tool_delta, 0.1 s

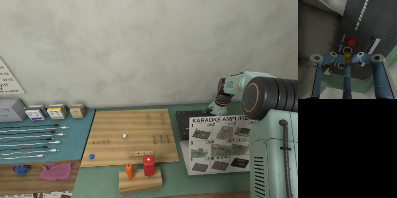R 361 642 537, 0 100 0, 13 0 99, 15, tips 0 -16 133, 13 7 133, -14 8 133. Base. Camera 762, 0 66 75, 100 0 0

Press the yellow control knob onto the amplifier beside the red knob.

R500500515500500500485t500505497i492496495m509495494 B500500500
